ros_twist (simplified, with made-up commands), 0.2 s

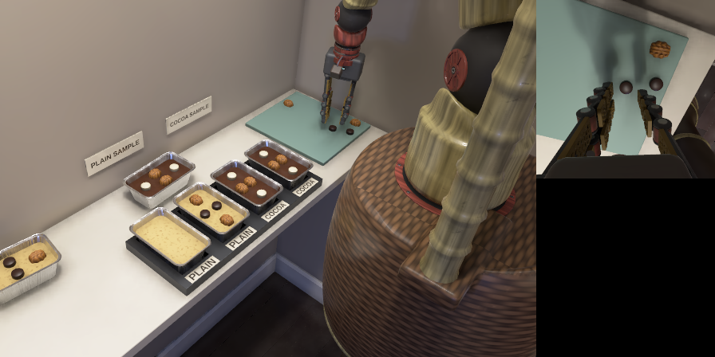R 459 -374 62, 0 0 -100, -94 -34 -1, 33. Base. Camera -101 669 796, 45 -62 -64, -77 -63 7

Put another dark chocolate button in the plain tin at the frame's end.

twist: {linear: {x: -0.002, y: -0.001, z: -0.004}, angular: {x: -0.01, y: 0.01, z: -0.02}}
gripper: {position: 0.033}
cmd_vel: {linear: {x: 0.000, y: 0.000}, angular: {z: 0.00}}
